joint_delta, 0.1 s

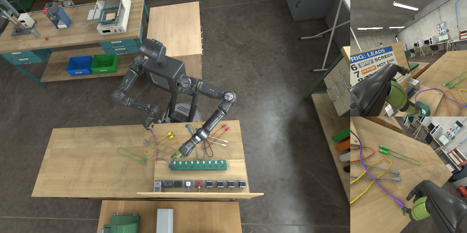R joints 83 4 -107 107 50 -100 133, 398 24 50, -1 1 -100, 90 -44 -1, 10, tips 15 29 125, 15 64 125, 6 43 75, -10 40 66, -22 39 60. L joints 50 94 -61 108 130 -12 -18, 500 385 228, 43 -45 -78, -88 0 -48, 96, tips 15 9 123, 24 -101 126, 6 -104 125, -10 -40 66, -22 -39 59. Torso joints 464. Base. Camera 704 710 1492, -31 -34 -89, -51 85 -15

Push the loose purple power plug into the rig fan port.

R476496493464491501517499t500500500i499500500m500500500r500500501l500500499 L500500500500500500500475t499485501i500509500m500512500l500500500 B500500500
